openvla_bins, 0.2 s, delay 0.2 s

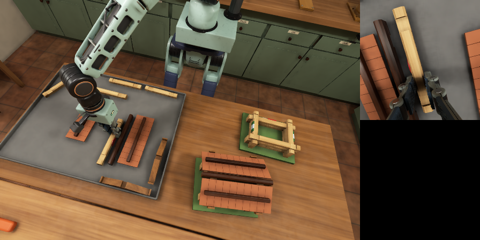R -256 45 689, -1 51 86, -97 -22 12, 19. Base. Camera 671, 8 -49 -87

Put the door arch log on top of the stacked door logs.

129 124 121 128 128 128 0 128 128 128
